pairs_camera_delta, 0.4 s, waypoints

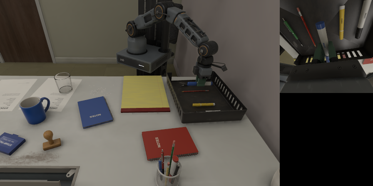R 322 -55 984, -1 82 57, 6 57 -82, 15. Camera 629, 0 -82 -57

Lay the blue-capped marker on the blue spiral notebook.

position x=-143 y=+13 z=-27 rotation rx=+0.0 ry=+12.7 rz=+8.6 grip=-14
